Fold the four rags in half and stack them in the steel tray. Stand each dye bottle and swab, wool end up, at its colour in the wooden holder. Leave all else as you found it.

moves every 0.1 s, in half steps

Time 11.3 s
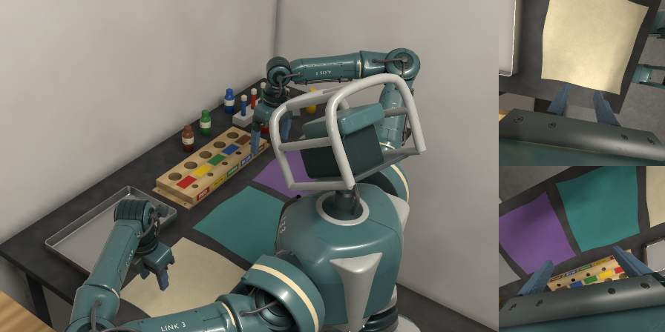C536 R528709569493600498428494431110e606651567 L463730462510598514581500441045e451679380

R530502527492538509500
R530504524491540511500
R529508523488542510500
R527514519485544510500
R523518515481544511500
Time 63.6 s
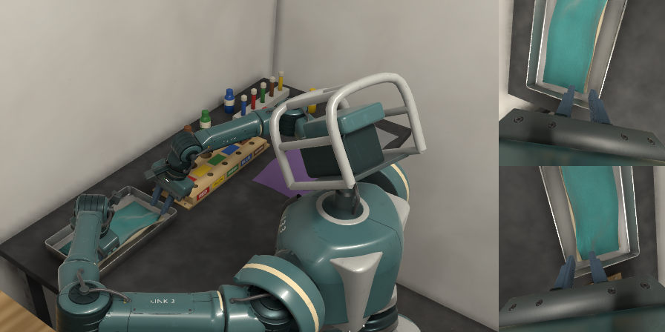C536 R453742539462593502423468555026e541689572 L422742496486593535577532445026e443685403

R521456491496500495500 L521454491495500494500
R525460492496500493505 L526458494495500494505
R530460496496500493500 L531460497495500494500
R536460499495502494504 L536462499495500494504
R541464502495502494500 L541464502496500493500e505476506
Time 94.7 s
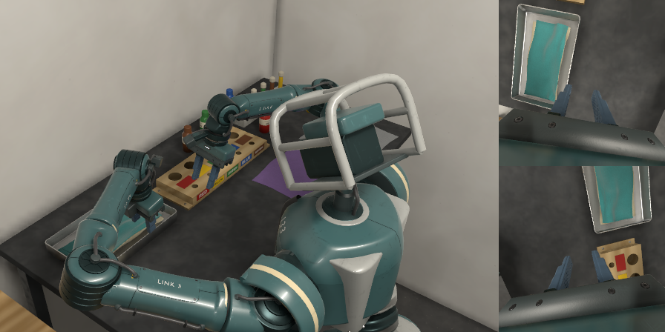C536 R485721541475597492420484558038e562678580 L454721499500597525580515442038e446671410

R574506517495500494500 L574504517496500495500
R576508520495500494500 L578508518496498495500
R573510519498500494500 L576512520498498494500e508486540
R573512519498500494500 L573512519496500493500e509486542
R571514519496500493500 L572514521496500493500
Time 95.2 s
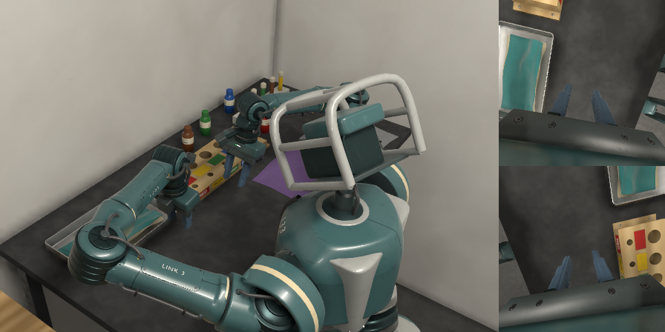C536 R505724547481597489419491559038e581682584 L474724504505597522581508442038e447668420

R568514522495500494500 L570516522498500494500
R566516523495500494500 L568518522496500495500
R566518523496500493500 L566518523496500495500
R565524524498500494500 L565522524498500494500
R562528524496500495500 L562528524498500494500
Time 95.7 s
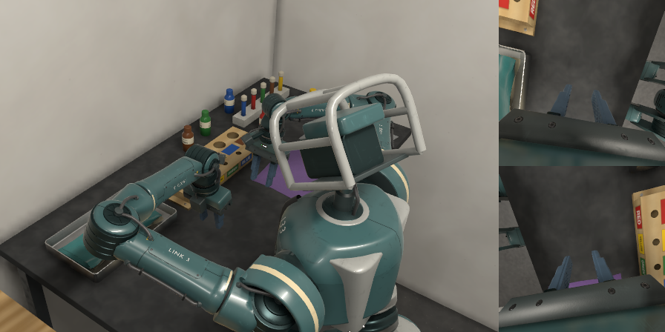C536 R522729553485598486419496559038e600688583 L491729510509598519581503442038e450667434

R556534524496500495500 L556534524
R549538521 L550538523497500497500
R538534518499500496500 L538534518497500497500
R529526513 L527526514e512504527
R515514508 L514514507
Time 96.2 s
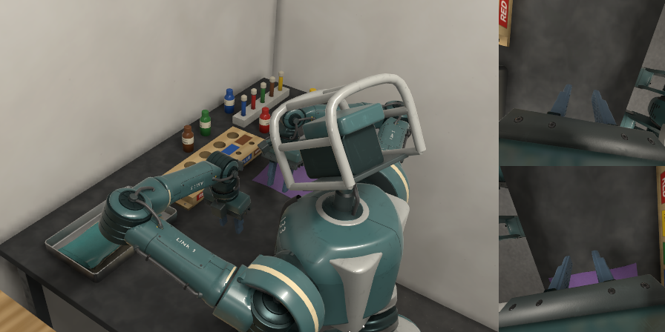C536 R535738559488598484419500559038e614693579 L504738516512598517581500442038e454670447

hold
hold
hold
hold
B500498500
B500494500
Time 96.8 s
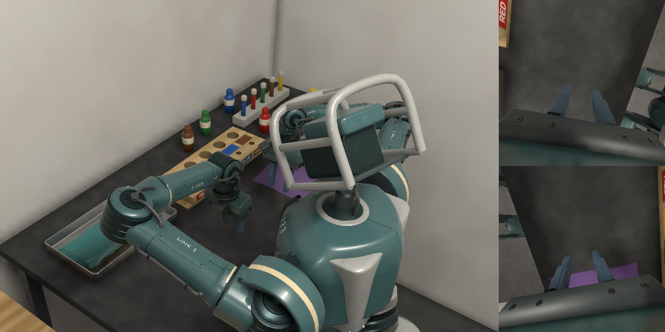C536 R535738559489598484419500559038e615693579 L504738516512598517581500442038e455670447

R500500500 B500490500
B500486500
B500482500
B500478500
B500475500
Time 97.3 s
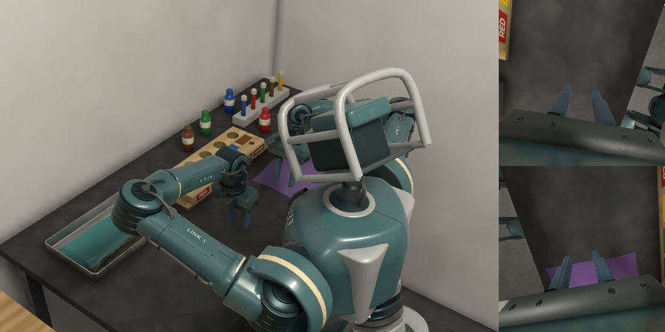C536 R539738565489598484419500559038e619693586 L508738522512598517581500442038e460670454

B500472501
B500469501
B500467500
B500466500
B500464500
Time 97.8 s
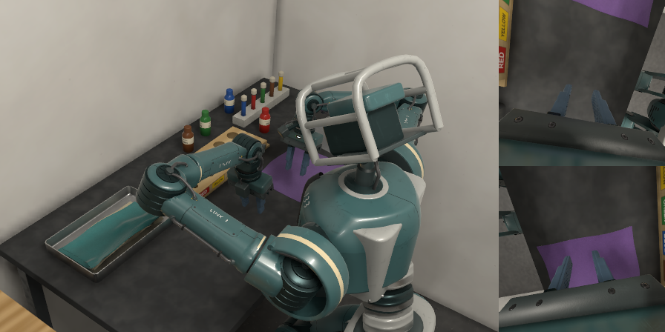C536 R548738579489598484419500559038e629693601 L517738536512598517582500442038e469670468

B500463500
B500463500
B500463500
B500464501
B500465501
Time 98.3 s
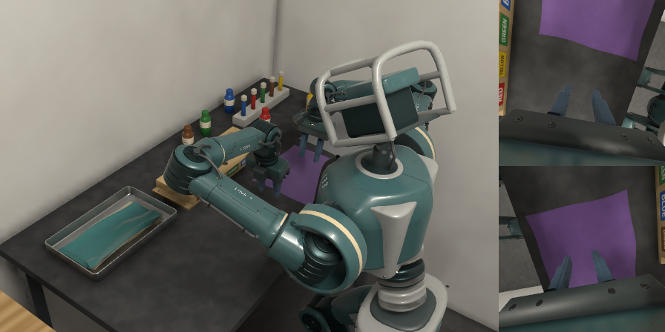C536 R561738597489598484419500559038e640693618 L530738555512598517582500442038e481670485

B500467500
B500468500
B500470500
B500473500
B500477500
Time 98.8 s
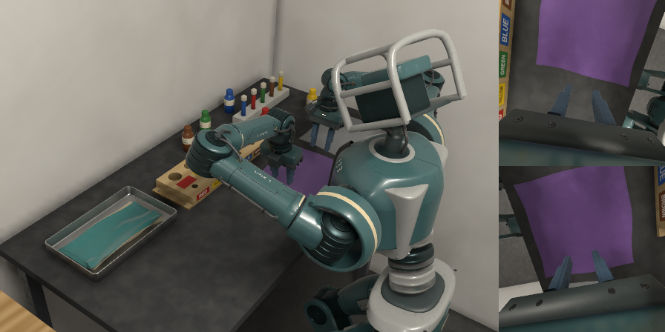C536 R570738612488598484419500559038e650693632 L540738569512598517582500442038e491670500

B500480500
B500483500
B500487500
B500492500
B500496500
